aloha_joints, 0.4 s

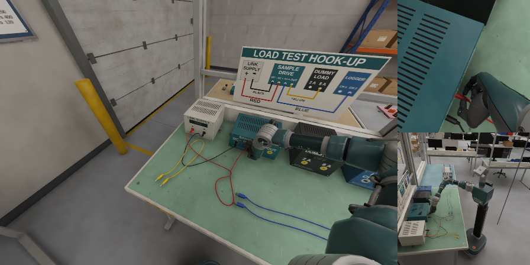R joints 96 77 -120 101 -111 53 -4, 530 -409 45, 71 28 -65, -43 -56 -71, 3, tips 17 34 106, 19 59 108, 7 45 63, -10 43 56, -22 42 51. Torso joints 728. Base. Head -16 42. Camera 133 -28 606, 71 -20 -67, -27 -96 0
[1.669, 1.346, -2.097, 1.766, -1.934, 0.923, -0.064, 0.03, 0.017, 0.034, 0.106, 0.019, 0.059, 0.108, 0.007, 0.045, 0.063, -0.010, 0.043, 0.056, -0.022, 0.042, 0.051, 0.728, 0.000, 0.000, 0.000, -0.277, 0.734]

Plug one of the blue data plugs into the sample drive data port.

[1.714, 1.464, -2.062, 1.915, -1.966, 1.021, -0.058, 0.08, 0.017, 0.030, 0.105, 0.018, 0.064, 0.108, 0.007, 0.044, 0.069, -0.010, 0.040, 0.061, -0.022, 0.041, 0.055, 0.728, 0.000, 0.000, 0.000, -0.277, 0.734]
